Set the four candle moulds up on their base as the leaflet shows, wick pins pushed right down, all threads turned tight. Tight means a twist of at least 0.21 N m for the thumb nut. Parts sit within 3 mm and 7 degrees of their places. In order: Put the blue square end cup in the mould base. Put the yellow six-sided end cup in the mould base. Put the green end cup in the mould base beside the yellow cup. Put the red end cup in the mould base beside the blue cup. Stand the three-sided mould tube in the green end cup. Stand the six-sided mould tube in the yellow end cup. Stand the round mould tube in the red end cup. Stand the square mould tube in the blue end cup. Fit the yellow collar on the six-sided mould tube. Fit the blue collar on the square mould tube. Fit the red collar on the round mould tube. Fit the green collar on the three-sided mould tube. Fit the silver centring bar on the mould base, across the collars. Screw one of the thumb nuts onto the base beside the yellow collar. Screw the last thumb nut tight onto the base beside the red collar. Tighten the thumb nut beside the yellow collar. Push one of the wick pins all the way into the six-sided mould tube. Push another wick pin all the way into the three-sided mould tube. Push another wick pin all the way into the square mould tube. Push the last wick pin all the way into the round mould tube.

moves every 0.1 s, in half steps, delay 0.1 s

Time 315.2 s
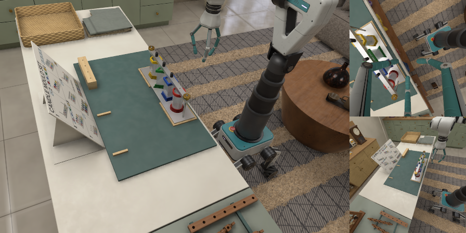C546 R553666508500600499586500449060t500464700i531518700m469518700e530603592

B440500500
B447500500
B455500500
B464500500
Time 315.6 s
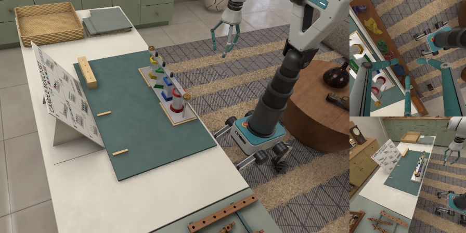C546 R576666519500600499586500449060t500464700i531518700m469518700e553603604

B475500500
B488500500
R499502498502500499500
hold
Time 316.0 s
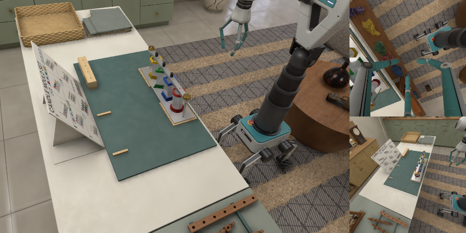C546 R584666523500600499586500449060t500464700i531518700m469518700e563603609

hold
hold
hold
R503502498
